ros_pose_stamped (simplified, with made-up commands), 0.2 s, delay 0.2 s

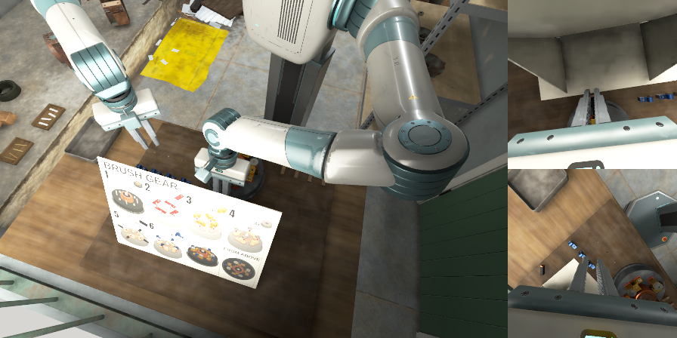R 601 -101 163, 0 0 -100, -87 50 0, 20. L 598 149 87, 29 9 -95, 31 -95 0, 9. Base. Camera 729 333 746, -37 -23 -90, -58 81 3
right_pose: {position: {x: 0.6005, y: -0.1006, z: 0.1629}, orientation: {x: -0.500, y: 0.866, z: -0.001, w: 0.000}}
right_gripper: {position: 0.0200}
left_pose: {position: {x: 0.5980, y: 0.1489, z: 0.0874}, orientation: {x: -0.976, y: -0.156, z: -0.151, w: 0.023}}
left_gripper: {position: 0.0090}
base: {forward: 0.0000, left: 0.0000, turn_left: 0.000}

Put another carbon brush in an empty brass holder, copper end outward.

right_pose: {position: {x: 0.6005, y: -0.1005, z: 0.1629}, orientation: {x: -0.500, y: 0.866, z: -0.001, w: 0.000}}
left_pose: {position: {x: 0.5900, y: 0.1473, z: 0.0874}, orientation: {x: -0.975, y: -0.161, z: -0.150, w: 0.024}}
left_gripper: {position: 0.0000}
